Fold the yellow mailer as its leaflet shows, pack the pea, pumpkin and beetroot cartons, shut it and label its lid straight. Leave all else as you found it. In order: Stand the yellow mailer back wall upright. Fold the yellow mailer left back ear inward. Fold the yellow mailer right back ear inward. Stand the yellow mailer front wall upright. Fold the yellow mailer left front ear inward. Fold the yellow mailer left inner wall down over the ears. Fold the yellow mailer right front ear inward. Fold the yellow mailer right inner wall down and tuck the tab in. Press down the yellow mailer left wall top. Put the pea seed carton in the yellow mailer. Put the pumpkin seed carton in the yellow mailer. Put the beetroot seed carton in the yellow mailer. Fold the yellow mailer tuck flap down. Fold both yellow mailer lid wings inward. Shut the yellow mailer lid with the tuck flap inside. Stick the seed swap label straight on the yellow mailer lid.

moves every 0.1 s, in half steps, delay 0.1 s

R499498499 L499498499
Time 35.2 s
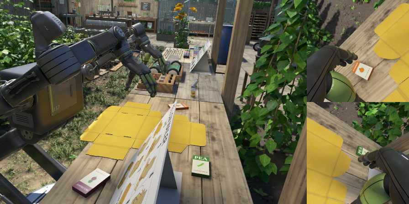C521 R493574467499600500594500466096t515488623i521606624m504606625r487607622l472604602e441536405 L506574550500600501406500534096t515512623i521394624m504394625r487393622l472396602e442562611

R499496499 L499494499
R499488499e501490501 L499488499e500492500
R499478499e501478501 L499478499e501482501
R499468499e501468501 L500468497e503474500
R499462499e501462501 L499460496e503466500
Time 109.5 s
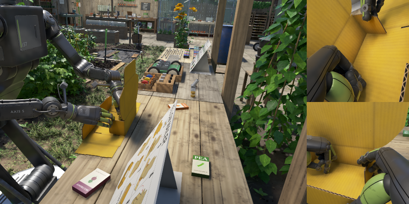C521 R450612478524570567597478488094t516491624i521599626m508601625r487595621l472596607e351574410 L470624506510598485446518582000t521456580i519462620m507456574r490460566l477461560e403585588

R513496496499500496500t499495498i500507497m498506498r501508499l500507497 Li498497501
R520486495498500489500t499490496i500512495m498511497r501515497l500512493 Li498496502
R521478496498500486500t499491495i500512495m498512496l501510494 Li498495502
R521476499499502487500t500493496m497508497r501512497l500507495 Li497494503
R520480501500504492500m496504498r501511497l500505496
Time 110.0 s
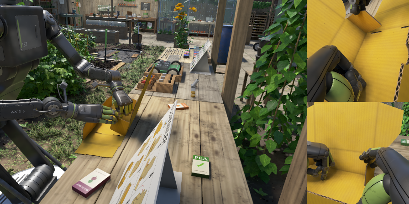C521 R454609476531569566594470488096t515479619i521612621m506613621r487609619l473607600e351575410 L470624505509598485446518582000t521456580i519463619m507456574r490460566l477461560e403585588

R518486499500506494500t498502500i500499500m498500500r500502501l499501500 Li497492503
R520490498500508497500t500504501i500496502m499497501r500495503l500497503 Li497493503
R523494495500508497500t500504501m500496502r500492504 Li496492503
R526496495499506496500t500505502i500496502m500496502r500494503l500496503
R521498496497506497500t500500501i500503498m500502499r500505497l500505496
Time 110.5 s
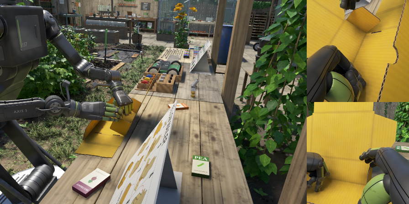C521 R459606475538567563592465482096t516478618i521609622m504611622r488608621l472605602e351580415 L470624506509598485446517582000t521456580i519462619m507456574r490460566l477461560e403585588

Rt499502501m500503499
Rt499503501
hold
Rt499504501l499503498
Rt499504502
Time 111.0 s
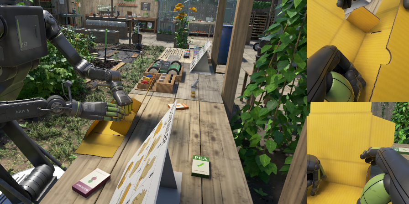C521 R460606475540567562591464481096t516479618i521613619m504614621r488615617l473608599e352581417 L470624506509598485446517582000t521456580i519462619m507456574r490460566l477461560e403585588

R500502503503498506500t498504502l499503497 Li497493503
R494508503505498520500t498505502
R490512504504496524500
R487512507502494517500l499503498 Li497494503
R484508507501494510500t499505501
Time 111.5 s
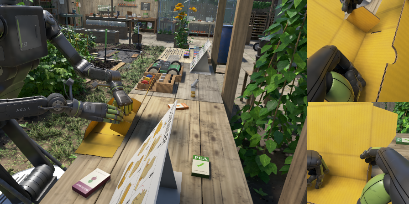C521 R458608476529570565596477482096t515480619i521613619m504615621r488615617l472609599e354577413 L470625506509598485446517582000t521456580i519462619m507456574r490460566l477461560e403585588

R483508508501496507500t499504501 Li497495503
R483508508500496506500m500499500l500500499
R483508508500494506500l500499500 Li498495503
R483510508t498501500m499498500r500498501
R484512507500496503500
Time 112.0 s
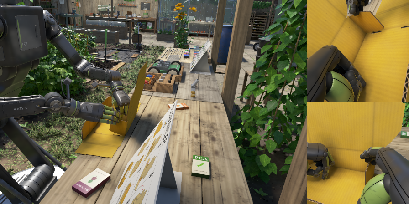C521 R453609477523571567597481486096t515482619i521613619m505615621r487616617l472611597e353575411 L470624506509598485446517582000t521456580i519463619m507456574r490460566l477461560e403585588

R487510507t498500500l500500501
Rm498499500
Rt499499500
Rr501498501
Li497494503
R500506503t499500500m498500501r501498501l500501499
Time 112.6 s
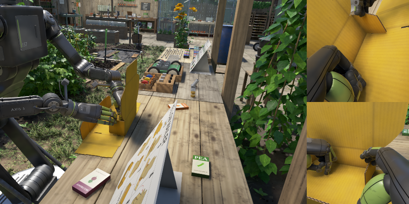C521 R450610477522571567598482487096t515481619i521613619m505613621r487615617l472611598e352574410 L470624506509598485446517582000t521456580i519463619m507456574r490460566l477461560e403585588

R500512503
R503514503r502497501
R503516503
R503518503t498500500m497499500r502498500 Li497494503
R503520503
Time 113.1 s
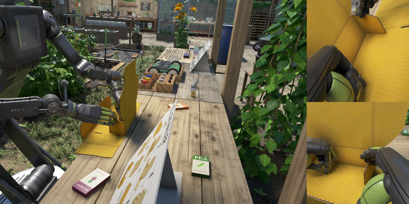C521 R450611477523571567597481487096t516480619i521613619m506614622r487614618l472610599e351575410 L470624506510598485446518582000t521456580i519462620m507456574r490460566l477461560e403585588

R503520503m495499500 Li497493503
R503520503
R503520503m494499500 Li497492503
Rm493499500
Rr501499501
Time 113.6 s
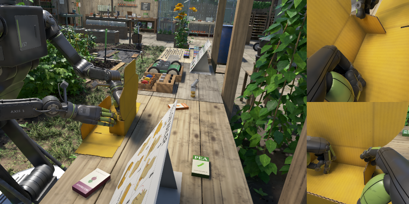C521 R450612478524571567597479487096t515480619i521613619m507615620r488614617l472610599e351575411 L470624506510598485446518582000t521456580i519461620m507456574r490460566l477461560e403585588

hold
Rm492498501r501499501
R503520503501500507500m491498501
R503524506501504504500 Li497493503
R503526506500508503500m490497501
R501526507499508501500t499501499 Li497494503
R503526506500506503500
